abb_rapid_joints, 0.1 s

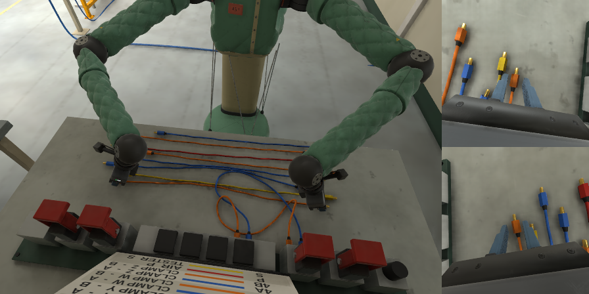R joints 75 40 -81 83 -126 105 -57, 914 -358 34, 6 -50 -87, -99 -12 0, 31. L joints 86 39 -98 83 -113 101 -44, 895 340 31, -1 50 -86, 100 2 0, 31. Torso joints 623. Base. Camera 1254 53 764, -59 -8 -81, -15 99 1
T_ROB_R: MoveAbsJ [75.4,40.0,-81.0,82.8,-126.3,104.7,-57.4], vmax, fine, tool0;
T_ROB_R: g_MoveTo 30.9;
T_ROB_L: MoveAbsJ [85.7,39.0,-97.6,83.4,-113.5,101.0,-43.8], vmax, fine, tool0;
T_ROB_L: g_MoveTo 30.9;
Set_torso [623.3];
Set_base [0.0,0.0,0.0];

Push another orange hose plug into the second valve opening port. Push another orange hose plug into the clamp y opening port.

T_ROB_R: MoveAbsJ [74.7,39.9,-81.3,82.5,-126.7,103.8,-57.1], vmax, fine, tool0;
T_ROB_L: MoveAbsJ [85.0,38.9,-97.9,83.2,-113.9,100.2,-43.6], vmax, fine, tool0;
